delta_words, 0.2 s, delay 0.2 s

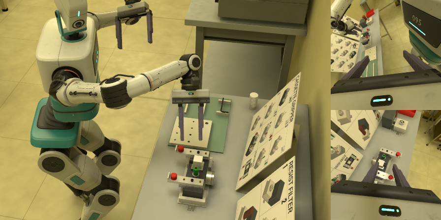R 73 1100 1137, 1 80 -60, -100 0 -1, 52. L -144 1008 1608, 5 63 -77, -93 32 20, 128. Base. Camera 1269, -1 65 76, 100 2 0

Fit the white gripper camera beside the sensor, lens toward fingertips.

R left 35 up 23 away 4 tipaway 1 ccw 16 open 8 L right 0 tipaway 0
